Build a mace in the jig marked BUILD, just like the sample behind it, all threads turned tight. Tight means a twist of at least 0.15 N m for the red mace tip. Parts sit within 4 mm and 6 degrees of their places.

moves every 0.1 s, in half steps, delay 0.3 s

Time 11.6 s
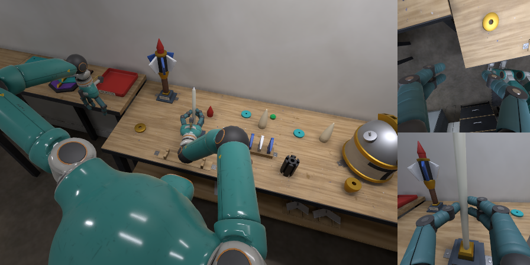C550 R493693443511502599599500489010t500486644i512513646m488513646e520634353 L383689442499600500584501446068t500543646i512458647m488458647e351609378

Rt500498500i500504500m500503500
Rt500497500i500504500m500504500
Rt500495500i500505500m500505500
Rt500495501i500504500
Rt500497501m500503500
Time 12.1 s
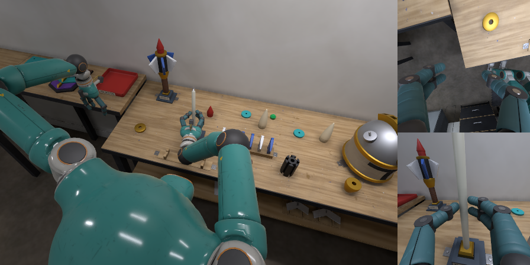C550 R493695443511502599599500489015t500483644i512515646m488515647e521637353 L383689442499600500584501446068t500543646i512458647m488458647e351609378

hold
Ri500501500
hold
hold
hold
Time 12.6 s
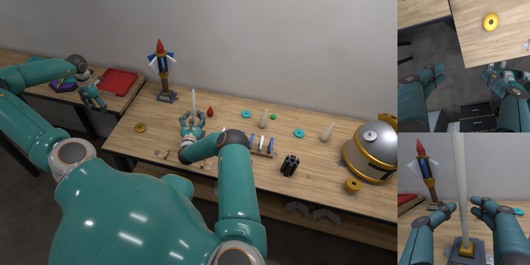C550 R493695443511502599599500489026t500478645i512520646m488521647e521637353 L383689442499600500584501446068t500543646i512458647m488458647e351609378

hold
hold
hold
hold
R500500481t500492500i500509500m500509500
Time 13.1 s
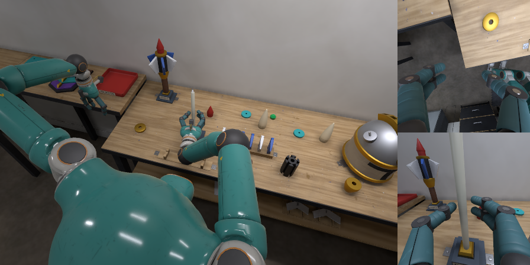C550 R493695443511502599599500489026t500478645i512521647m488521647e521637353 L383689442499600500584501446068t500543646i512458647m488458647e351609378

R499500462
R500498453i500507500m500507500
R509498452498502501500t500497500
R529500456496506501500
R551500459496510499500
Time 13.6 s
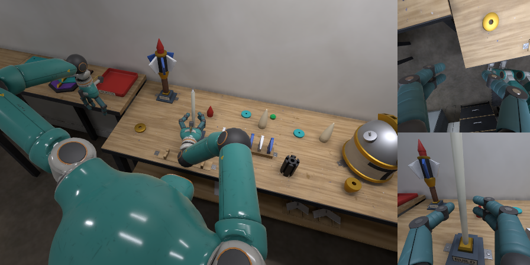C550 R493695439511502599599500489037t500472646i512527647m488527647e522635353 L383689442499600500584501446068t500543646i512458647m488458647e351609378

R574500457494512500500
R590500454492514501500
R596500447492516501500
R593502440492518503500
R587504433492518503500
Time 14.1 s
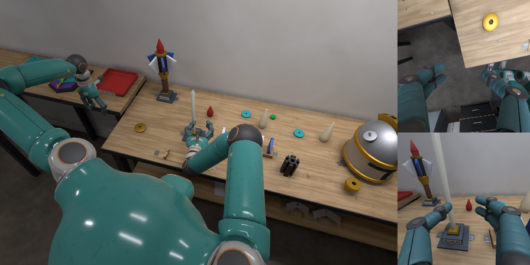C550 R503695427518506598598500482043t500469646i512529647m488529647e530630352 L383689442499600500584501446068t500543646i512458647m488458647e351609378

R580504425491518503500e567494474
R570506416491518503500e567502472
R559510409491520503500e551506476
R545512406491520503500
R534516405491518503500
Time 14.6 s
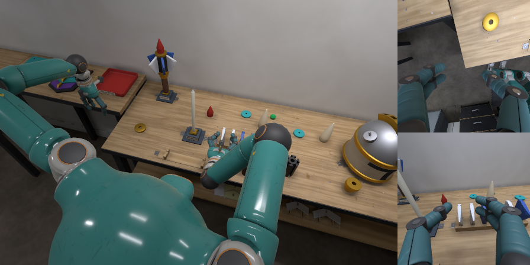C550 R528696409533514593594501467043t500469646i512529647m488529647e547625347 L383689442499600500584501446068t500543646i512458647m488458647e351609378

R523522415492516503500
R513524434494514502500
R508526463496510501500
R504524486498506501500
R503516497498504501500
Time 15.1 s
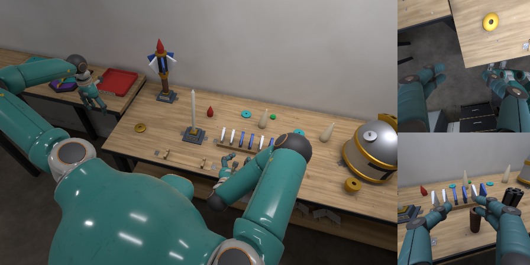C550 R540700383547524585588500452043t500469646i512530647m488530647e558628342 L383689442499600500584501446068t500543646i512458647m488458647e351609378

R502508499
hold
hold
hold
hold
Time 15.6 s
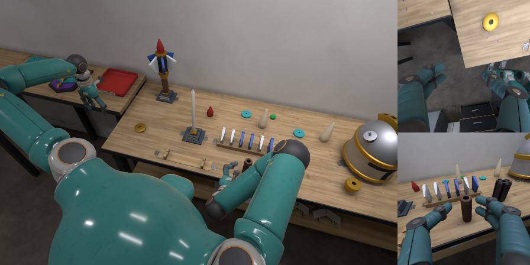C550 R542705378551526582585500447043t500469646i512530647m488530647e558634341 L383689442499600500584501446068t500543646i512458647m488458647e351609378

hold
R509510507
R519522517
R524534526
R525542529
R522546533501500502500e518540485
R518546532e529552475
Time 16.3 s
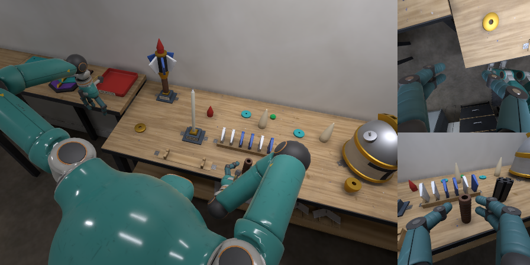C550 R544708380551526582585500447043t500469646i512530647m488530647e559635341 L383689442499600500584501446068t500543646i512458647m488458647e351609378

R515540524e529548473
R512528517500500500500e521536476
R505514509e512520485
hold
hold
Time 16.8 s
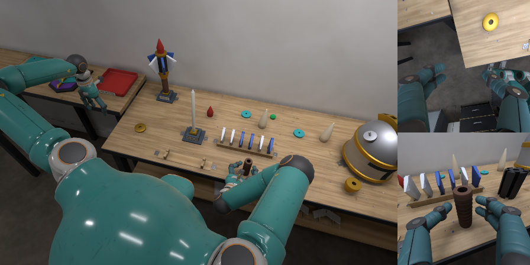C550 R550720388552526582584500446043t500469646i512530647m488530647e564645337 L383689442499600501584501446068t500543646i512458647m488458647e351609378

R500500500t500504500i500496500m500496500
Rt500505500i500495500m500495500
Rt500505500i500495500m500495500
Rt500505500i500495500m500495500
Rt500505500i500495500m500495500
Rt500505500i500495500m500495500
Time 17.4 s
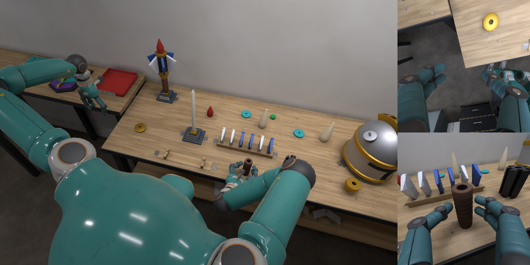C550 R550721389552526582584500446037t500472646i512527647m488527647e565648335 L383689442499600500584501446068t500543646i512458647m488458647e351609378

Rt500501500i500499500m500499500
Rt500501499
hold
hold
hold
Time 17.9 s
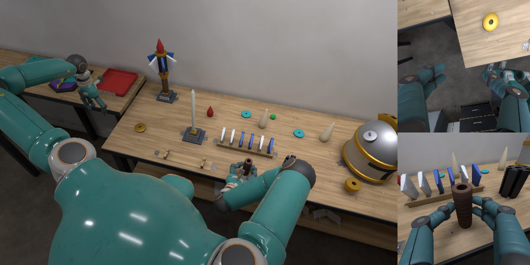C550 R550721389552526582584500446029t500476646i512522647m488523647e565648335 L383689442499600500584501446068t500543646i512458647m488458647e351609378

R500480500
R501460502m500499499
R494440508500496500500
R486428515500490500500
R474416528500486500500
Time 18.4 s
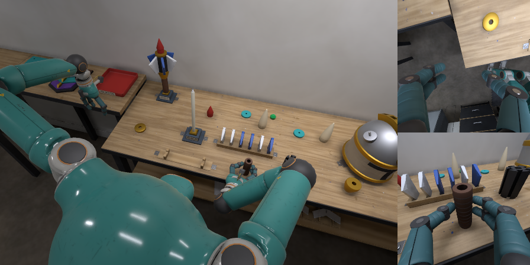C550 R550720389552526582585500447029t500476645i512523647m488523647e565646335 L383689442499600500584501446068t500543646i512458647m488458647e351609378

R463410539500484500500
R455408546502482499500
R452410549501480497500
R450414551499480498500
R449414554500480500500
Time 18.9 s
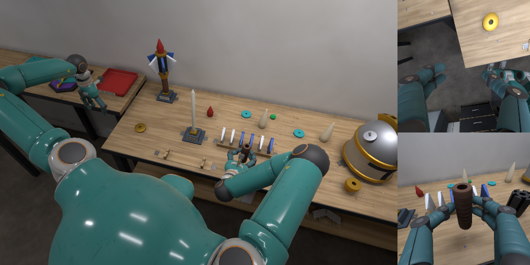C550 R544699395543526586589501455029t500476645i512523647m488523646e567628335 L383689442499600500584501446068t500543646i512458647m488458647e351609378

R449416554500480500500
R448416557500478500500
R446420557500478500500
R444420558500478500500
R442424559500480500500
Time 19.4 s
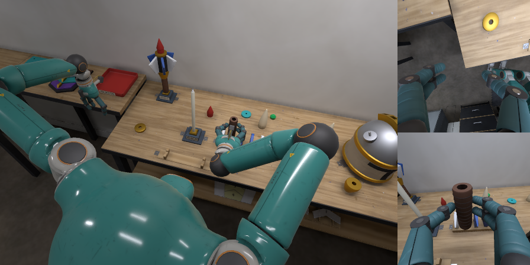C550 R530675409527526593596500472029t500476645i512523647m488523646e563608334 L383689442499600500584501446068t500543646i512458647m488458647e351609378

R443424560500478500500
R441426561500478500500
R439428562500476500500
R439434562500476500500
R440438564500476500500
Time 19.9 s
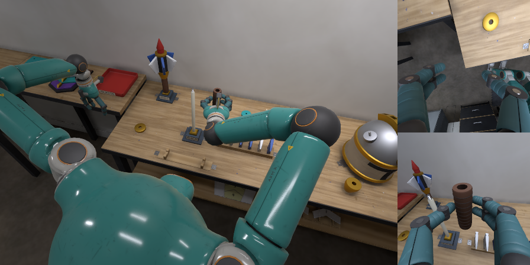C550 R514653426507526596600500492029t500476645i512523647m488523646e556594332 L383689442499600500584501446068t500543646i512458647m488458647e351609378

R444452558500478500500
R453470548501480502500
R468494535501484502500
R480516522500488500500
R489528510500492500500
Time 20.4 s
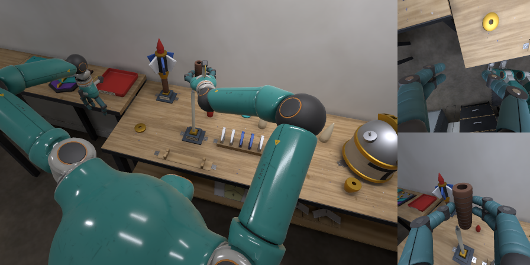C550 R497635443487526596599500514029t500476645i512523647m488523646e546588335 L383689442499600501584501446068t500543646i512458647m488458647e351609378

R497530503
R500520500
R499512498
hold
hold
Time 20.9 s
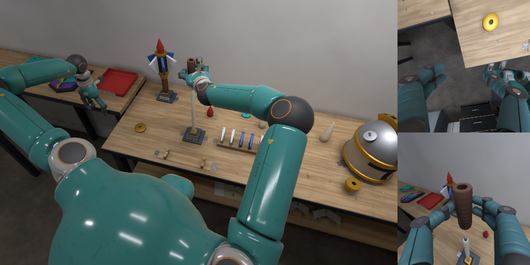C550 R492638448477526594597500524029t500476645i512523647m488523646e545594339 L383689442499600500584501446068t500543646i512458647m488458647e351609378

hold
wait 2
R505502483
R508508468503500501500
R507518472
R504530486
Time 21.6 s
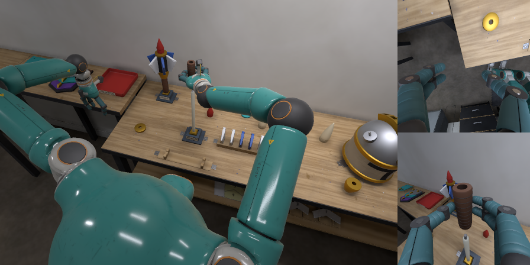C550 R491640448477526594597500524029t500476645i512523647m488523646e545595339 L383689442499600500584501446068t500543646i512458647m488458647e351609378

R501538496
R499546498
R499558498
R499572498
R497592499
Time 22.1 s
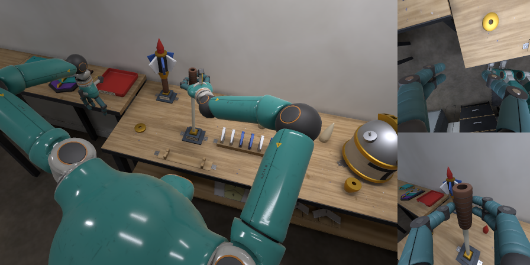C550 R493646443477525594597501523029t500476645i512523647m488523646e550599339 L383689442499600500584501446068t500543646i512458647m488458647e351609378

R498604501e509592518
R498608501 L500500500
R500608500501500502500
R499610498
R499610498
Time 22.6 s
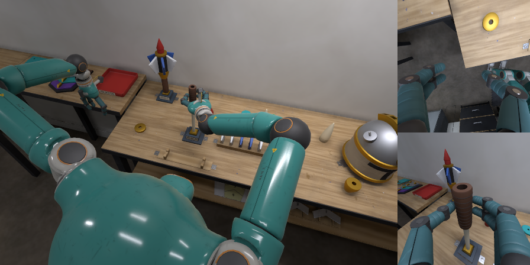C550 R493669443477525594597500524029t500476645i512523647m488523646e552617343 L383689442499600500584501446068t500543646i512458647m488458647e351609378

R497600499
R497588499
R499566498
R499546498t500501500m500499500
R500524500
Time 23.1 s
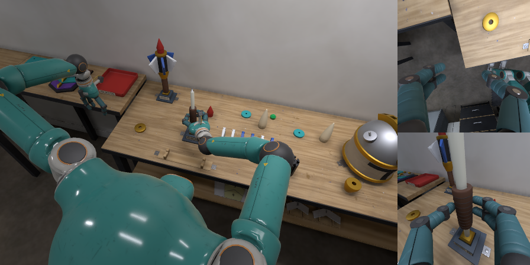C550 R493698443477525594597501524030t500476645i512523647m488523646e550643345 L383689442499600500584501446068t500543646i512458647m488458647e351609378

Rt500499500i500501500m500501500
R500500500t500498500i500502500m500502500
Rt500496500i500504500m500504500
Rt500496500i500504500m500504500
hold
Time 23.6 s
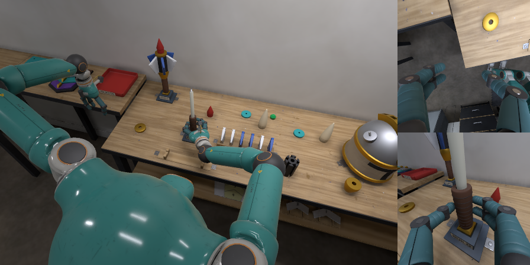C550 R493709443477525594597501524030t500476646i512523647m488524647e548652344 L383689442499600501584501446068t500543646i512458647m488458647e351609378

Ri500502500m500501500
hold
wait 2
R505494483t500492500i500508500m500508500
R510488463t500486500i500514500m500514500
R516484443
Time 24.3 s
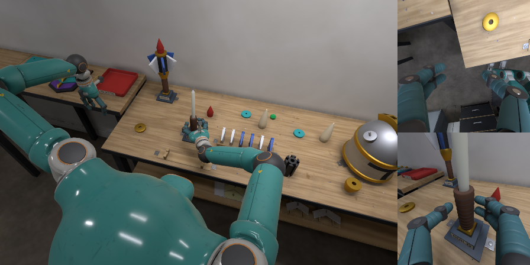C550 R493709443477525594597501524040t500471646i512528647m488528647e548652344 L383689442499600500584501446068t500543646i512458647m488458647e351609378

R522482431498502501500
R540482422498506501500
R558482418497510499500
R574486421497512499500
R584490426496512499500
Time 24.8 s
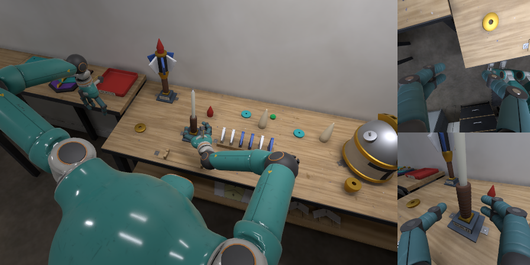C550 R496706431478526594597501523065t500458646i512541647m488541647e557647341 L383689442499600500584501446068t500543646i512458647m488458647e351609378

R591494432496512499500
R594494437496514499500
R596498441496514499500
R597498445496514499500
R600500446496514499500
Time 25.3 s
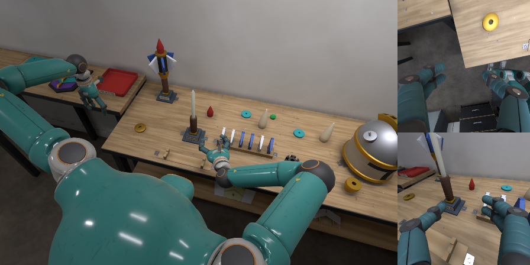C550 R516703410488529595599501512067t500457646i512542647m488542647e575640327 L383689442499600500584501446068t500543646i512458647m488458647e351609378

R598502448496514499500
R602502451494514500500e534472429
R602502453494514500500e530470428
R601504456496514499500e526476429
R603506455496516499500
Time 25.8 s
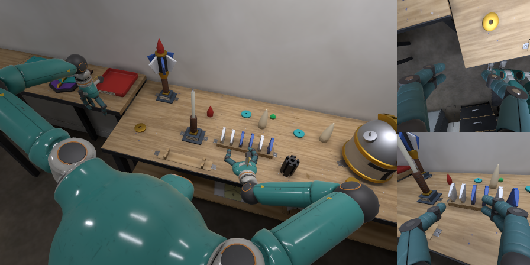C550 R544703394501533594600501499067t500457646i512542647m488542647e589634308 L383689442499600500584501446068t500543646i512458647m488458647e351609378

R604504459496516499500
R604506459494514502500
R607508460494514502500
R608508462496516499500
R606508463496516499500
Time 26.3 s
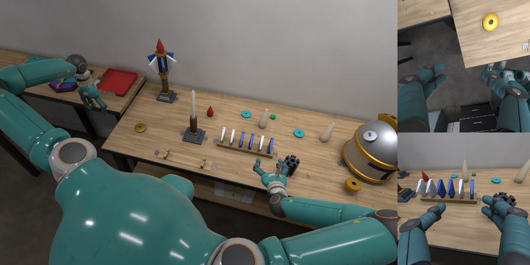C550 R572703381514538592599500485067t500457646i512542647m488542647e595627288 L383689442499600501584501446068t500543646i512458647m488458647e351609378

R604510465494516500500e500488464
R607512467494516502500e499492473
R606512469494516502500
R608516468494516502500
R607518473494516502500
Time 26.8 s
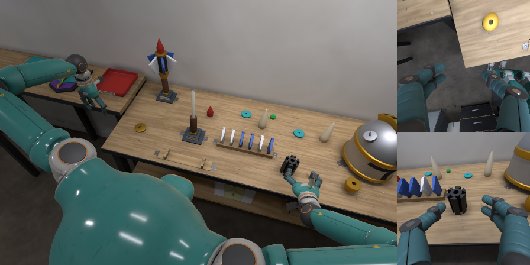C550 R602706369527542587596500471067t500457646i512542647m488542647e596624273 L383689442499600501584501446068t500543646i512458647m488458647e351609378

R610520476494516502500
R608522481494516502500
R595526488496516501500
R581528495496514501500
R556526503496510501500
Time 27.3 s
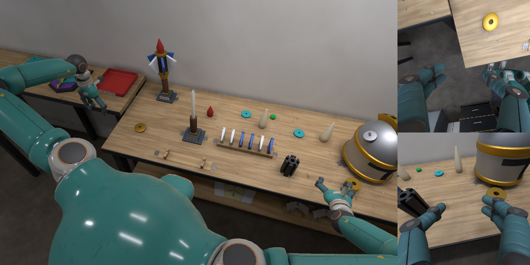C550 R632710361538547580590501457067t500457646i512542647m488542647e597626268 L383689442499600500584501446068t500543646i512458647m488458647e351609378

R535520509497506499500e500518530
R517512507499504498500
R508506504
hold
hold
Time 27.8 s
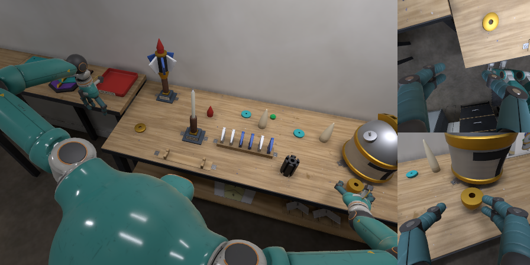C550 R651717360545550574585500448067t500457646i512542647m488542647e597634274 L383689442499600500584501446068t500543646i512458647m488458647e351609378

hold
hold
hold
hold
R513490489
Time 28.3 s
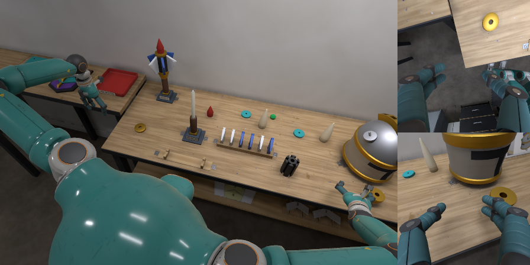C550 R652717361546550574585500447067t500457646i512542647m488542647e597635275 L383689442499600501584501446068t500543646i512458647m488458647e351609378

R529476479
R539456467
R539440461
R537438460
R533454461
R531482468
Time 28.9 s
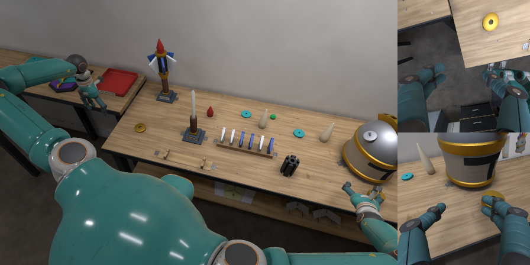C550 R657712356546550574585500447067t500457646i512542647m488542647e597633270 L383689442499600500584501446068t500543646i512458647m488458647e351609378

R526512478
R522542490
R521562499
R520556508
R515540512
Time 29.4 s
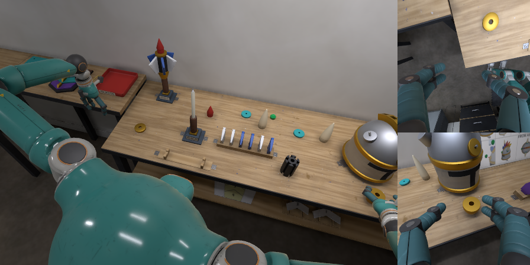C550 R666704347546550574585500447067t500457646i512542647m488542647e596630263 L383689442499600500584501446068t500543646i512458647m488458647e351609378

R508522510500502500500
R503510503
R503502501
hold
R500500500
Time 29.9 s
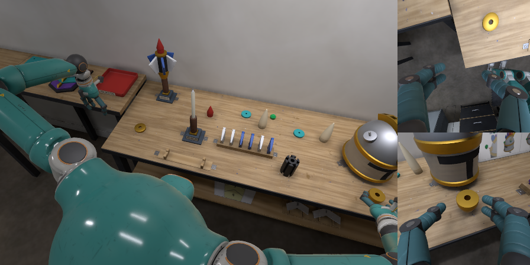C550 R670716348546550574585500447067t500457646i512542647m488542647e597640272 L383689442499600500584501446068t500543646i512458647m488458647e351609378

hold
hold
R509504497498500501500
R518510498
R522524515
R524538532
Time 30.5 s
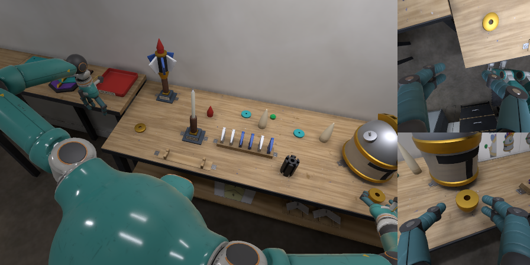C550 R671716349546550573585500447067t500457646i512542647m488542647e597640272 L383689442499600500584501446068t500543646i512458647m488458647e351609378

R521540535
R516532528500502500500
R509518514
hold
hold
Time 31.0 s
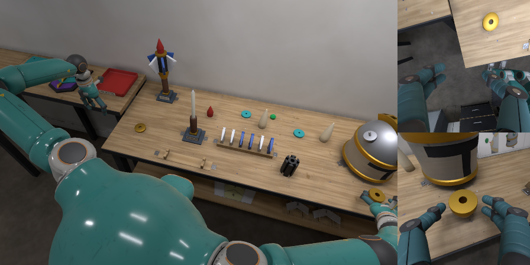C550 R676723354545551573585500447067t500457646i512542647m488542647e594651285 L383689442499600500584501446068t500543646i512458647m488458647e351609378

Rt500504500i500496500m500496500
Rt500505500i500495500m500495500
Rt500505500m500495500
Rt500505500i500495500m500495500
Rt500505500i500495500m500495500
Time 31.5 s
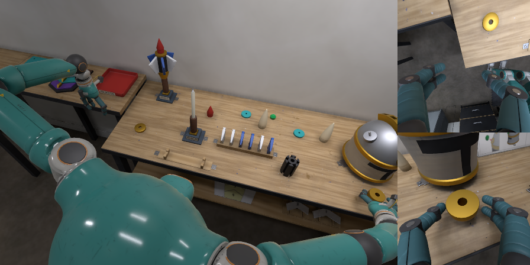C550 R677725355546550573584500447066t500458646i512541647m488541647e592656289 L383689442499600501584501446068t500543646i512458647m488458647e351609378

Rt500505500i500495500m500495500
Rt500500499i500500499m500495500
Rt500501500i500499500m500499500
Rm500501500
Rt500502500i500499500m500501500
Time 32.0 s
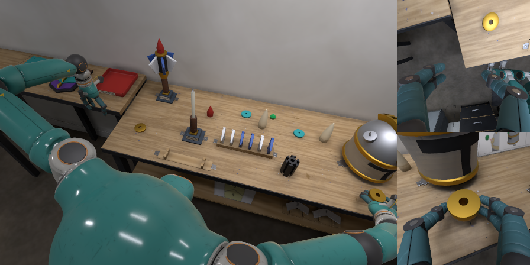C550 R677725355546550573584500446053t500464646i512535647m488534647e592656289 L383689442499600500584501446068t500543646i512458647m488458647e351609378

hold
Rm500499500
hold
R500498500
R500480500
R499460503
R487448507500494500500
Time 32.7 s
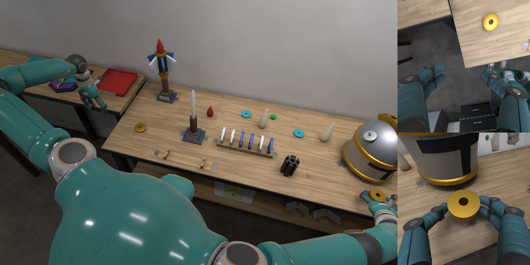C550 R677725355546551573584500446053t500464646i512535647m488534647e592656289 L383689442499600500584501446068t500543646i512458647m488458647e351609378

R471448514500488500500
R451442524500486500500
R430438535500482500500
R415436541500480500500
R409440543500480500500
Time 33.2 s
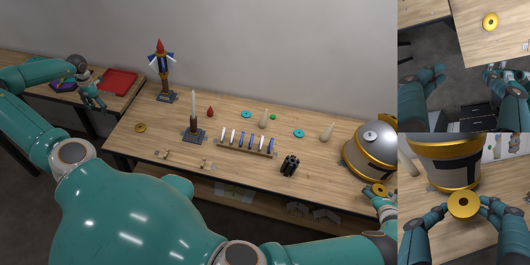C550 R674715357543550575587500450053t500464646i512535647m488534647e595644284 L383689442499600501584501446068t500543646i512458647m488458647e351609378

R406444546501480502500
R404448547501480502500
R404448547500480500500
R404450547500480500500
R402452547501480502500
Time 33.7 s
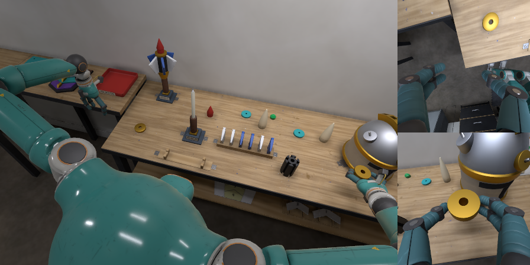C550 R652699368530550581594500465053t500464646i512535647m488534647e597626273 L383689442499600500584501446068t500543646i512458647m488458647e351609378

R404454547501482502500
R402454547500482500500
R400454548500482500500
R402456547500480500500
R402456547500480500500
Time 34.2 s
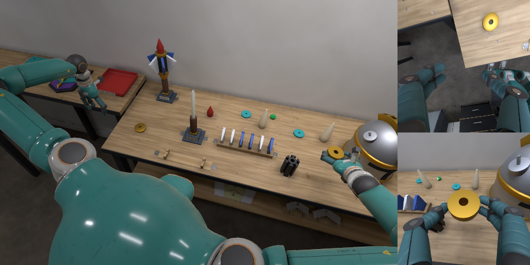C550 R625685381515550585598500482053t500464646i512535647m488534647e596618271 L383689442499600500584501446068t500543646i512458647m488458647e351609378

R400456548500482500500
R400458548501482502500
R402458547501480502500
R402460547500482500500
R400460548500482500500
